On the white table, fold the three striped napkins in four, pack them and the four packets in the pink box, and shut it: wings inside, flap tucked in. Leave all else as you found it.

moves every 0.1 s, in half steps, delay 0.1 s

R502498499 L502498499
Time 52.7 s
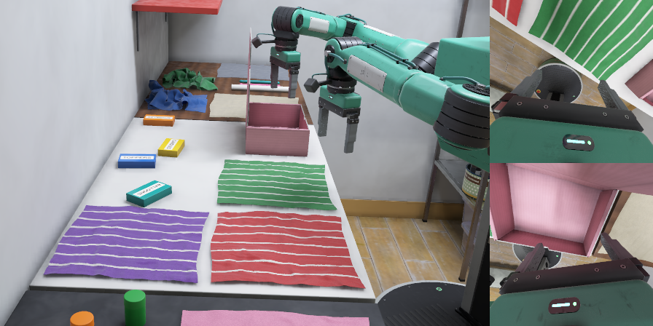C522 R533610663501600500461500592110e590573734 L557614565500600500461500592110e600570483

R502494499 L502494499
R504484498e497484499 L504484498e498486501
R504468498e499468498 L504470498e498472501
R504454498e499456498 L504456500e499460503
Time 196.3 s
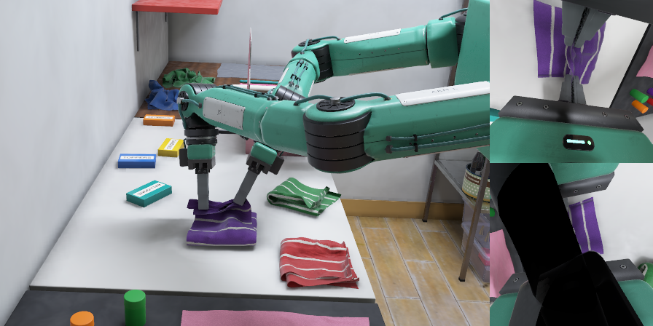C522 R501629507460588474503529596002e548575612 L482631505507594468498468405003e538569452

R504530518492500502500 L501524515492500502500
R505526515494500501500 L500522513492500502500
R505518511496500500500 L502516508495500503500
R504508505497500499500
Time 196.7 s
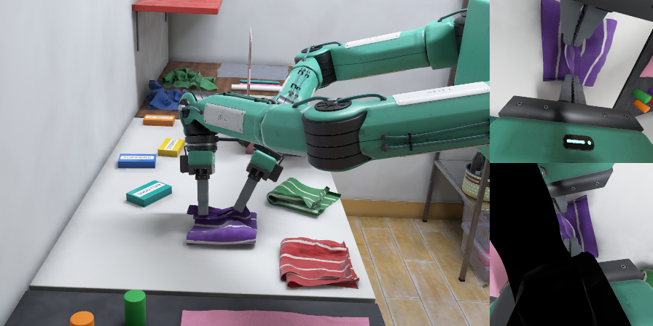C522 R501635510459586470503534594002e551579615 L482635508507593463499463407003e538571457

L502500499
hold
hold
R502498499500500500534 L501498497500500500533
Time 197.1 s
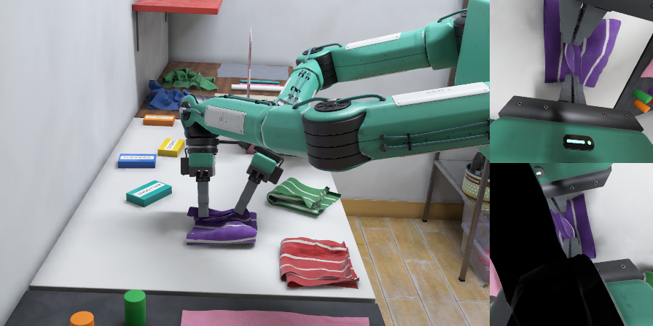C522 R501636511459586469503535594002e551580616 L482637508506592462499462407003e539572458

hold
L502498499
hold
hold
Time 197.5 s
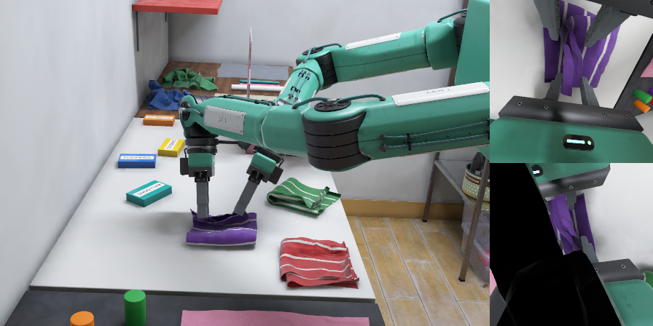C522 R501636511459586469503535593036e551580616 L482637508506592462499462407036e539572458

hold
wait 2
R504486503504500503500 L504496498504500500540
R507472505509500505500e491478495 L505494497511500499540
R507456505516500506500e483462488 L506494495517500498540
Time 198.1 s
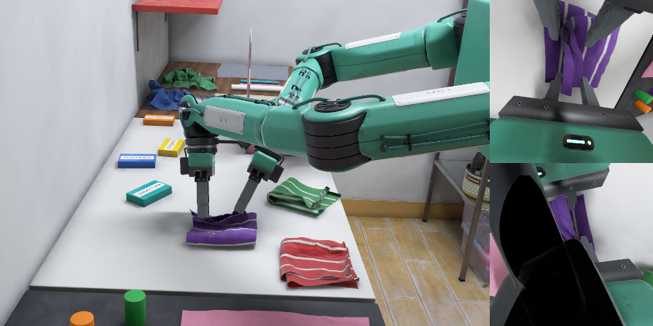C522 R501634512459586470502534594036e551579617 L482636508506593464499464407045e539572458

R508452503521502507500e479458479 L505494493523500498534
R508466489524502508500 L505496493527500496500
R507484474524500508500 L505498496528500498500
R506496457521500507500 L505502497525500497500
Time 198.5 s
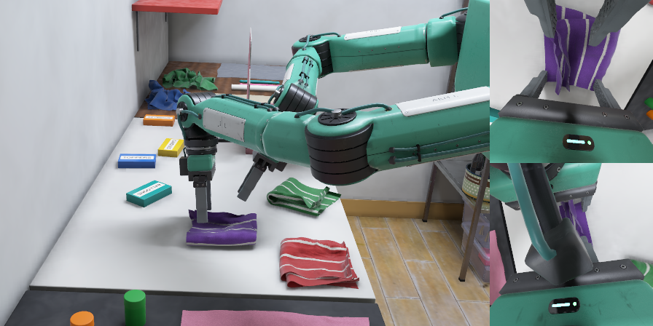C522 R503626510453587486501517599036e546571609 L483636507508598483498483401090e539574446

R503500447519502506500 L505502496521500498500
R503498443519502506500 L504502498521498498500
R501500444518500505500e483490415 L505502497520498499500e505510473
R499514452512500503500e489498427 L505506497515500499500
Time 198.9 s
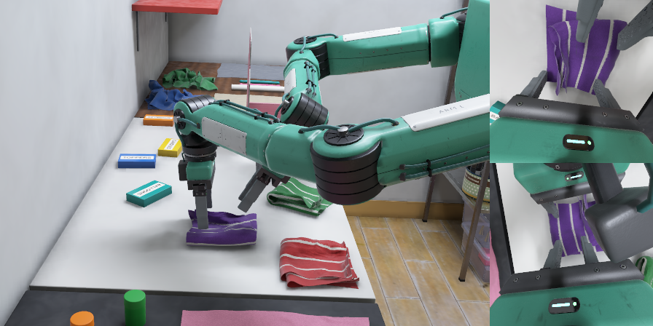C522 R503627498449586498502503600036e541569591 L483637506510600499499499400090e541577438

R493530463506500504500 L505508497
R494546478 L506512499502500499500
R496552491 L504512503
R500546500 L503510501
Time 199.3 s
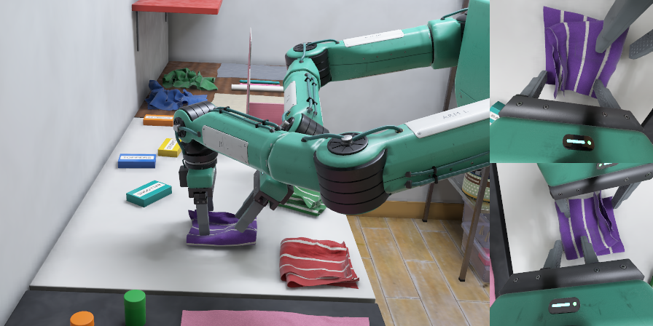C522 R501634493448585501502500600036e541572584 L484639506510599502498503400090e541578436

R501532502 L503506501
R503516501
hold
hold
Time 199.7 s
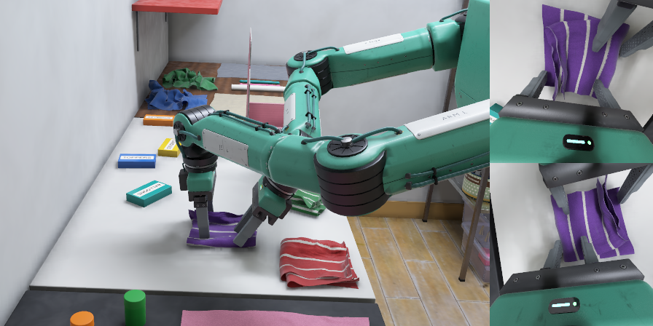C522 R501641493448585501501500600036e542576583 L484640506510599502499502400090e542579436

hold
R502498499
hold
R503500501
R503502501
hold
R500502500
R501502502
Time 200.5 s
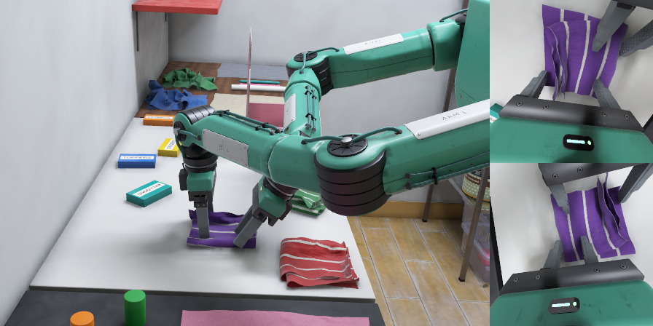C522 R501641493448585501502500600036e542577583 L484640506510599502499502400090e542579436

R503502501
R503502501
hold
hold
L502498508
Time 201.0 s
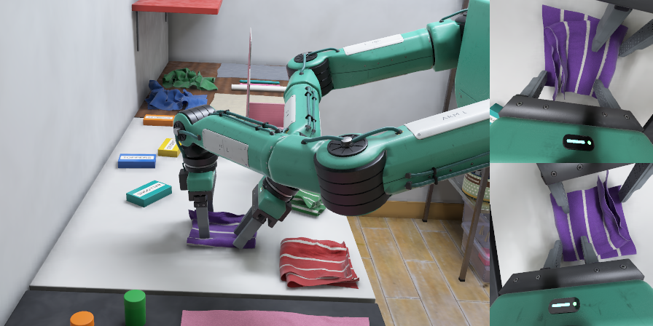C522 R501642493448585501502500600036e542577583 L484640506510599502499502400090e542579436

R503502501 L502500519
L503500530
L502498537
L501498539502500499500
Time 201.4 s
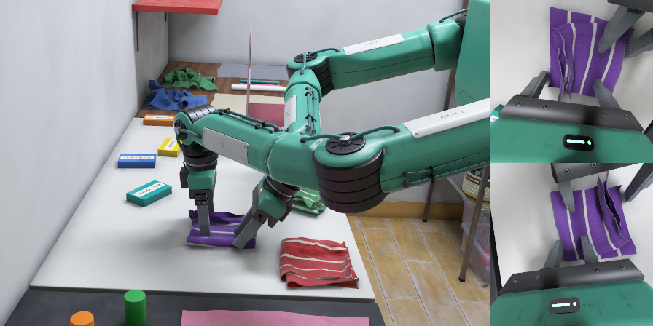C522 R501642493448585501501500600036e542577583 L484640510510599502498502400090e541579439

L501498539
L501498539
L502498541
L501498539
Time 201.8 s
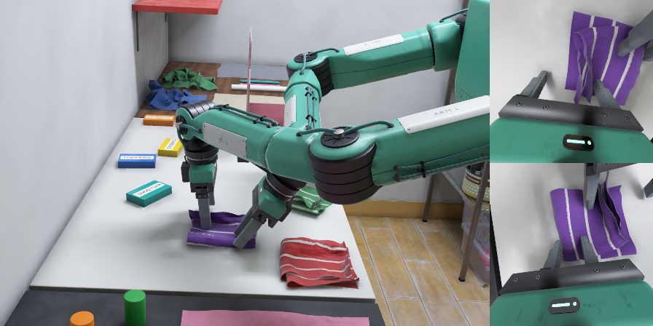C522 R501642493448585501501500600036e542577583 L484641518511599503498503400090e540579447

L501498539
L503498538
L504498540e500490542
L502498541e498480546
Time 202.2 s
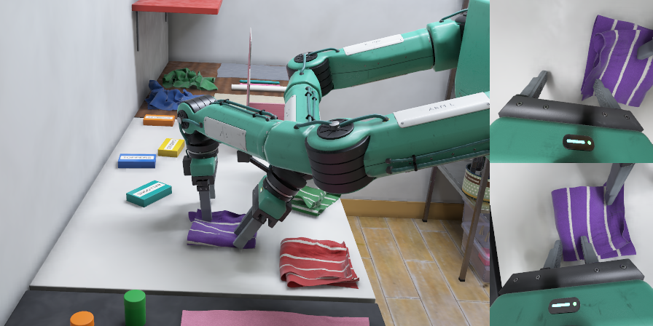C522 R501642493448585501501500600036e542577583 L484641527511599503498503400090e540579456

L501496538e499478543
L501484530501500502500
L502474521
L499466512
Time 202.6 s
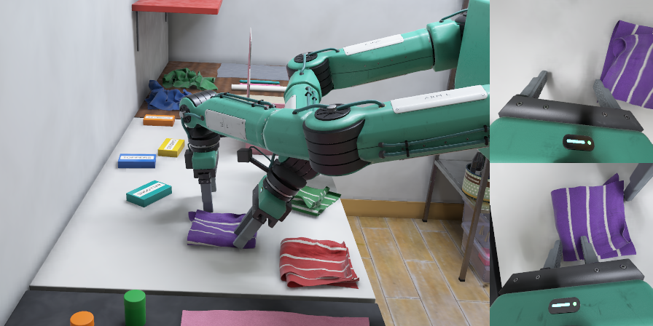C522 R501642493448585501501500600036e542577583 L484640535511599503499503400090e540575463

L499462507
L499466503
L501476502
L502486499
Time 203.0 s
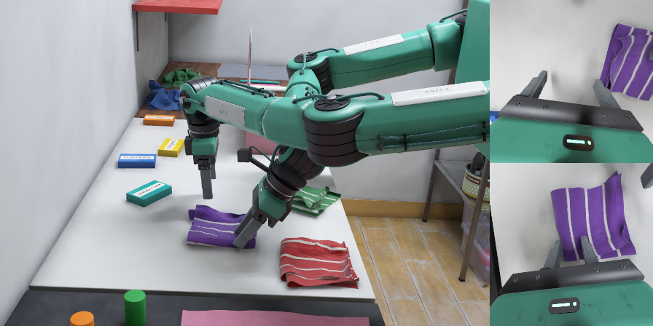C522 R501642493448585501501500600036e542577583 L484633537510599503498504400090e539572464

hold
hold
hold
R503496501 L502484499500500500460
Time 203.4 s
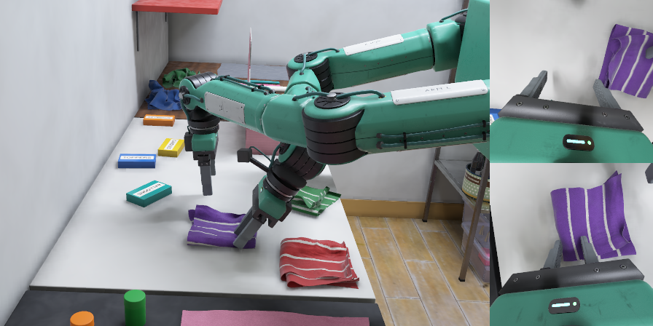C522 R501642493448585501501500600036e542577583 L484631537510599503498504400090e539571464

R504488500 L499468498500500500460
R507476501 L497450495500500500460
R512464503499500498500 L498438492498500501470
R523450511500500496500 L497424484498496501500
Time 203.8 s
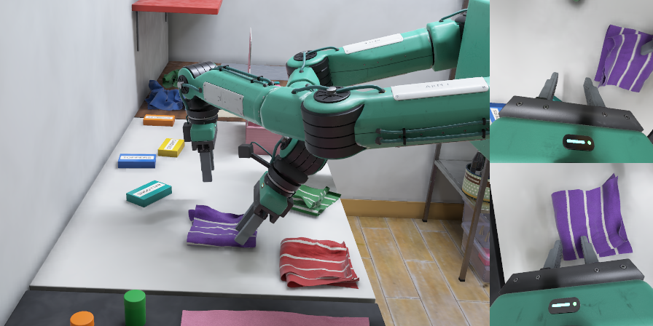C522 R503638493449586500501500600036e542576584 L483622536510599503498503400050e538566463

R535440521500500496500e494468525 L498418477499492503500
R549444536500500491500 L499430470498486505500
R559450553500500487500 L501450466497480508500
R564460567500500487500 L502466463495478509500
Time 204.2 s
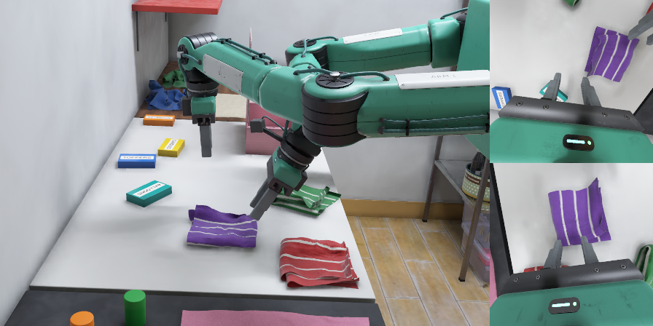C522 R510627499453588500501500600036e541571589 L482608531507600502506502400040e537561458

R562464572500500487500 L502474463495478507500
R559466576500500487500e515480573 L503484461496476506500
R556466577502502486500 L504490458498476505500
R552464579501502484500 L508498452499474503500
